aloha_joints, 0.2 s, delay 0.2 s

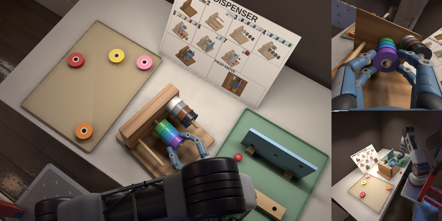R joints 47 49 119 56 89 -103, 680 -101 93, 24 96 -14, 91 -17 38, 41, tips 19 -29 146, 18 28 146, -18 27 146, -18 -28 146. Torso joints 342. Base. Camera 414 -245 1124, 30 22 -93, 57 -82 -1
[0.826, 0.862, 2.071, 0.976, 1.547, -1.789, 0.32, 0.019, -0.029, 0.146, 0.018, 0.028, 0.146, -0.018, 0.027, 0.146, -0.018, -0.028, 0.146, 0.342, 0.000, 0.000, 0.000]

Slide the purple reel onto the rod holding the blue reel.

[0.793, 0.847, 2.113, 1.011, 1.526, -1.809, 0.20, 0.019, -0.016, 0.142, 0.018, 0.010, 0.141, -0.018, 0.008, 0.141, -0.018, -0.009, 0.141, 0.342, 0.000, 0.000, 0.000]
